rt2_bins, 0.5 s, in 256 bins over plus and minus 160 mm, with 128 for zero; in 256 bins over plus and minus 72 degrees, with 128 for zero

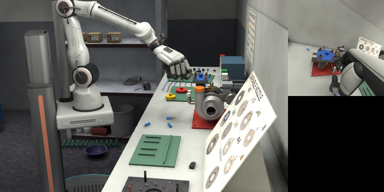R 510 -213 1000, 21 3 -98, 61 -79 11, 12, tips 25 43 155, 25 90 157, 9 62 105, -14 57 94, -31 55 85. Base. Camera 27 -1835 1450, 17 94 -30, 98 -19 -3

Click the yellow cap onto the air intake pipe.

0 126 183 109 132 120 100 233 128 128 128 128 128 128 128 128 128 128 128 128 128 128 128 128 128 128
